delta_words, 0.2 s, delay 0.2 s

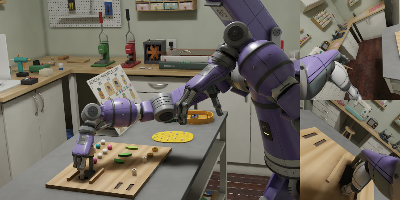R -262 680 1534, -1 100 0, -29 0 -96, 42, tips 15 9 124, 15 87 125, 6 43 74, -10 41 66. L 118 349 1125, 0 100 0, 93 0 37, 96, tips 15 12 123, 21 -106 124, 4 -106 125, -13 -107 122. Base. Camera 1569, -1 26 97, 100 4 0

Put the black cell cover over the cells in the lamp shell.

R down 2 tipaway 0 close 18t501512500i501488500m500500497r500500497 L right 0 B500500500
